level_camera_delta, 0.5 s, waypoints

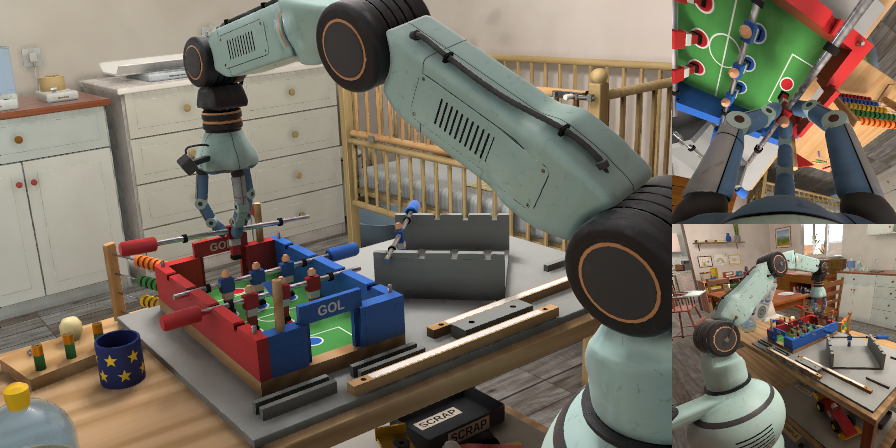R -182 348 1179, 0 100 -1, -50 1 86, 14, tips 0 -11 148, 14 10 149, -14 10 148. Base. Camera 489, -2 29 96, 100 7 0

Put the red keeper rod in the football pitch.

R496526498500499501486t500522487i489487492m510487493 B500500500
